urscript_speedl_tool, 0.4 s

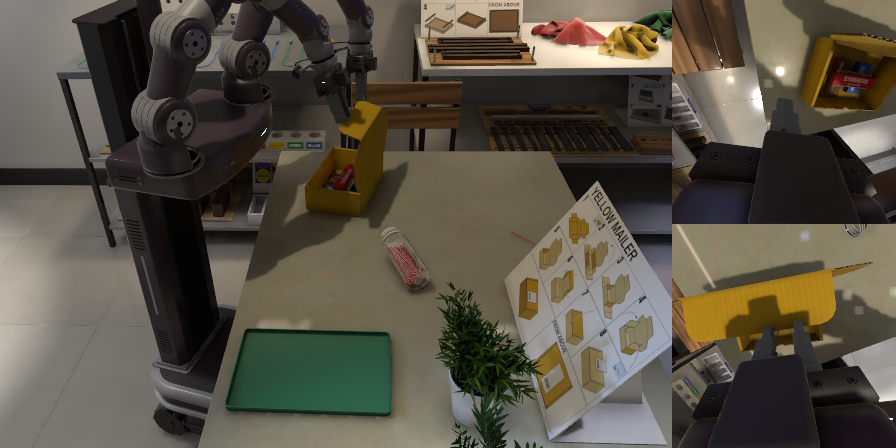R -1 628 1407, 30 95 -9, -31 0 -95, 25. L 57 687 1669, 0 97 -26, -29 -25 -92, 0. Base. Camera 1628, -2 57 82, 100 3 0

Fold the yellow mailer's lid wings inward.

speedl(in_tool([-0.025, 0.000, 0.050, 0.00, 0.00, 0.00]), a=5) # right
rq_move(186) # right
speedl(in_tool([0.001, 0.000, 0.000, 0.00, 0.00, 0.00]), a=5) # left
rq_move(255) # left
set_base([0.000, 0.000, 0.000])
